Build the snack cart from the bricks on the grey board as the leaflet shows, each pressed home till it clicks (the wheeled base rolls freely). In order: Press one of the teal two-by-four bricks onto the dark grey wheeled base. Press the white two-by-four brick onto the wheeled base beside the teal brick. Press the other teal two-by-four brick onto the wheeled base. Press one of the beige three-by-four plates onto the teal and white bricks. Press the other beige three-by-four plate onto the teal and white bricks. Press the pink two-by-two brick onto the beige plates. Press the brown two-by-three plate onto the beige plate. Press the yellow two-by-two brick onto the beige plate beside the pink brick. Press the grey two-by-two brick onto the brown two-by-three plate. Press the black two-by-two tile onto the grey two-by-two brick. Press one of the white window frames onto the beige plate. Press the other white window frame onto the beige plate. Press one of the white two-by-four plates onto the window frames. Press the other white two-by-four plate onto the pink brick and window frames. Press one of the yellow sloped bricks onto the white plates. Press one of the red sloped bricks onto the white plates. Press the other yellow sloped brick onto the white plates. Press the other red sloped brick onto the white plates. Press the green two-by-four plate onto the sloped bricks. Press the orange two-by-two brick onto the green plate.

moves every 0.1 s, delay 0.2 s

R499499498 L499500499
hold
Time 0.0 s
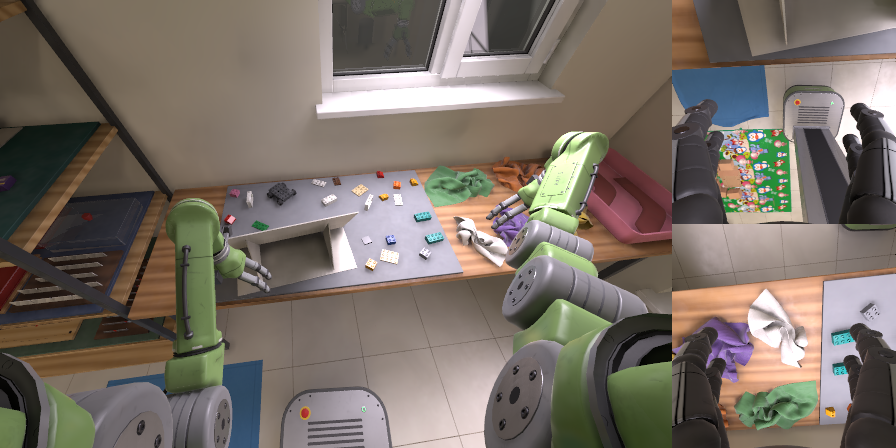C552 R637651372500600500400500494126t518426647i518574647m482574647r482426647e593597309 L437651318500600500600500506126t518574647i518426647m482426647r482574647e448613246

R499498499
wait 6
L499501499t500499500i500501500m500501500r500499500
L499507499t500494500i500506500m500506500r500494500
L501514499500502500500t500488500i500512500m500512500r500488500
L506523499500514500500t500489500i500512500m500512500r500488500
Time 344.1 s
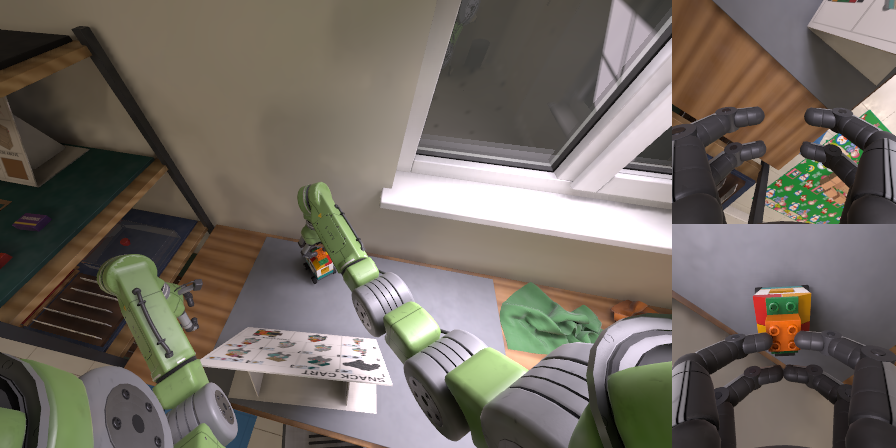C552 R484682364497600503413498451019t518482630i518518631m482507631r482491630e523621295 L398676306500600500547500412034t519525630i518475631m482475630r482524630e445631247

Rt500484501i500518500m500520501r500482501
Rt500492501i500511500
Rt501500500i500502500m500508500
R501498499t500504500i500495500
R501497499
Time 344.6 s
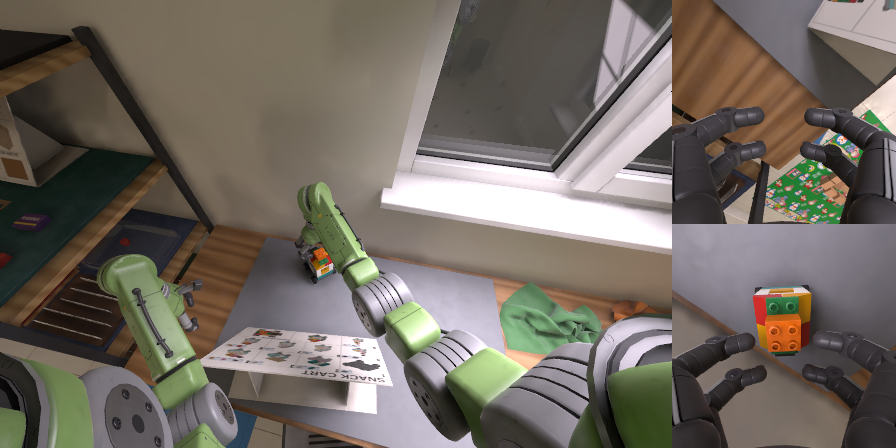C552 R484682364497600503413498450050t518468631i518534631m482526631r482474631e523621294 L398676306500600500547500412034t519525630i518475631m482475630r482524630e445631247

R501494499t500502500i500496500
R501491500
R500488500
R502487497
R507489488
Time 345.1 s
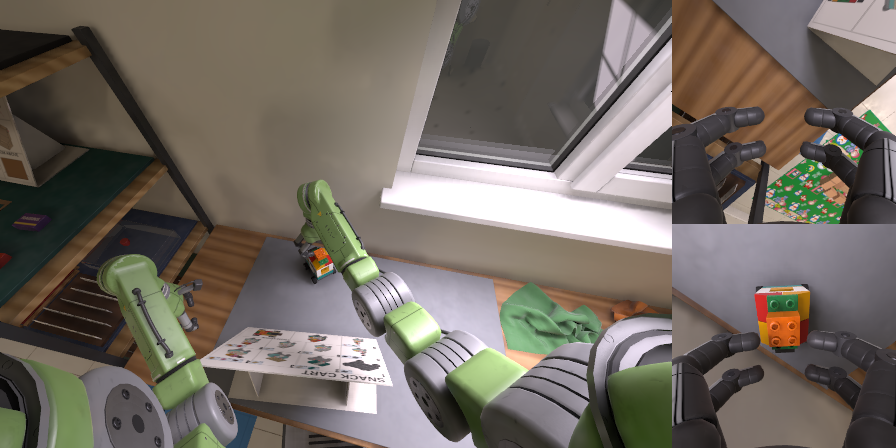C552 R484679365497600503413498450040t518472631i518528631m482528631r482472631e523620295 L398676306500600500547500412034t519525630i518475631m482475630r482524630e445631247

R513492478
R520493465
R525492455499500499500
R528495449498500498500
R529498448498500498500
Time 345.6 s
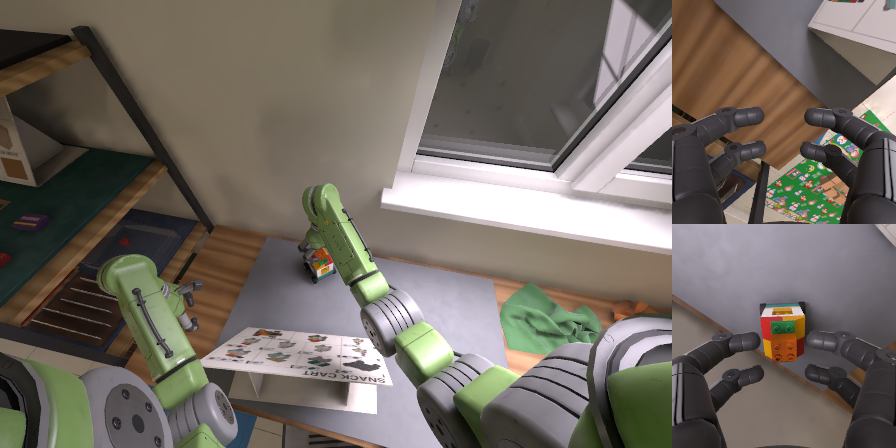C552 R490674354496600503413498450040t518472630i518528631m482528631r482472631e527624287 L398676306500600500547500412034t519525630i518475631m482475630r482524630e445631246

R529502448497500498500
R527504451497500498500
R523506459498500498500
R519506467
R513505477
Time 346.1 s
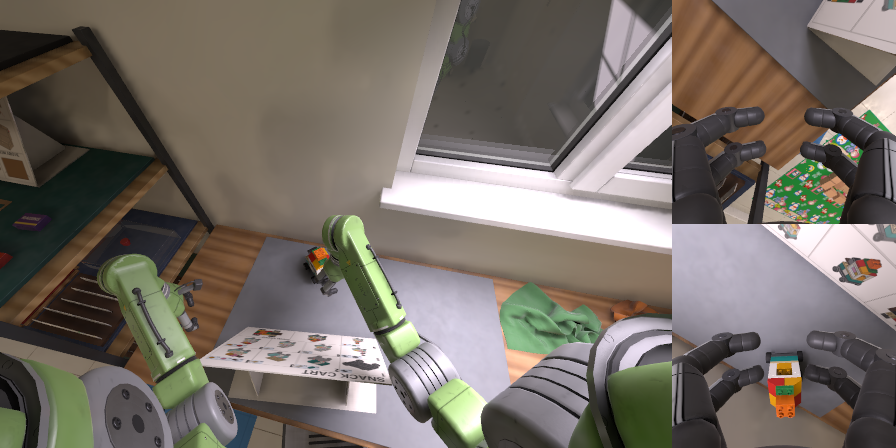C552 R504674329499600501413499450040t518472630i518528631m482528631r482472631e539631264 L398676306500600500547500412034t519525630i518475631m482475630r482524630e445631247

R508503485
R504502493
hold
hold
hold
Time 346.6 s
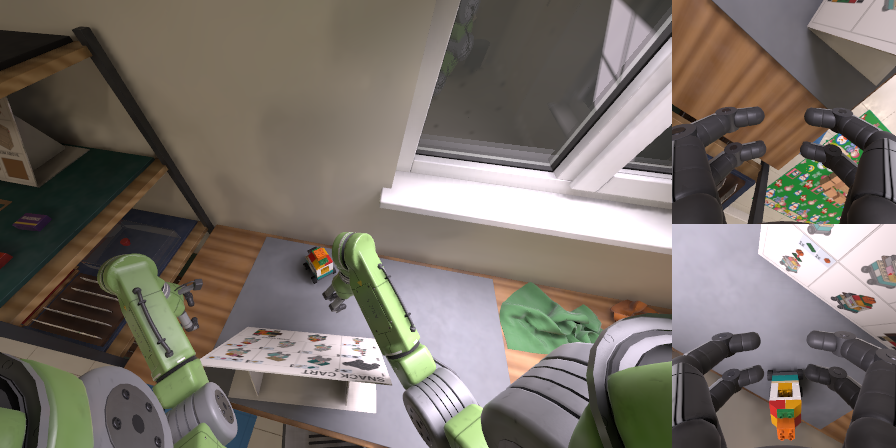C552 R509676320500600500413500450040t518472630i518528631m482528631r482472631e544633254 L398676306500600500547500412034t519525630i518475631m482475630r482524630e444631247

hold
hold
R501500498
R502500498
hold
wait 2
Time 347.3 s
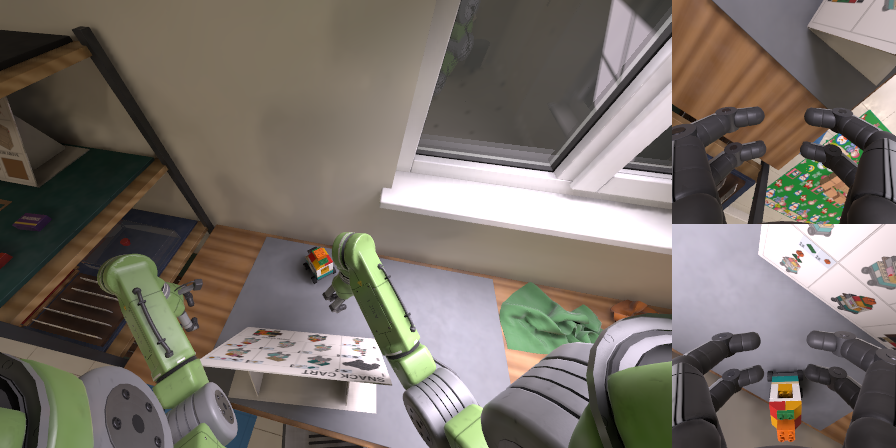C552 R509676320500600500413500450040t518472630i518528631m482528631r482472631e544633254 L398676306500600500547500412034t519525630i518475631m482475630r482524630e445631247

hold
hold
hold
hold
hold
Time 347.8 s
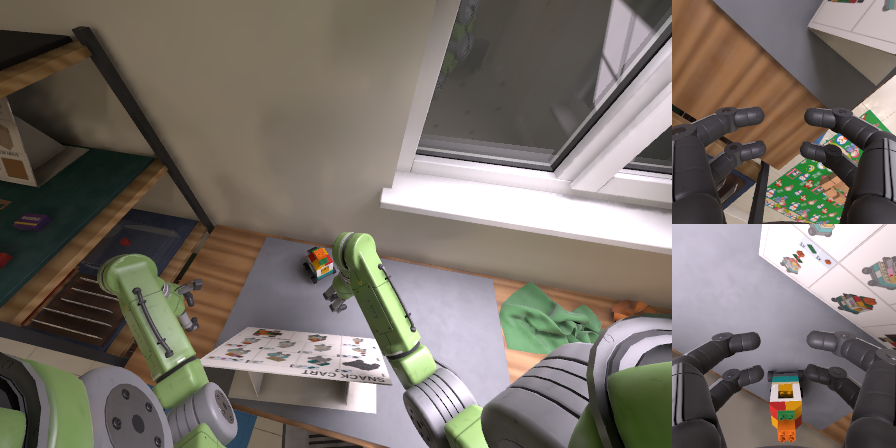C552 R509676320500600500413500450040t518472630i518528631m482528631r482472631e544633254 L398676306500600500547500412034t519525630i518475631m482475630r482524630e445631247

hold
hold
hold
hold
hold
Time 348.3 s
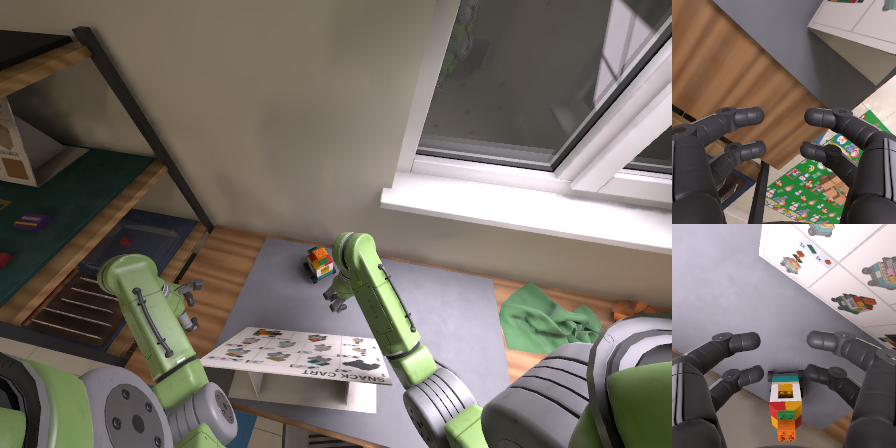C552 R509676320500600500413500450040t518472630i518528631m482528631r482472631e544633254 L398676306500600500547500412034t519525630i518475631m482475630r482524630e445631247

done
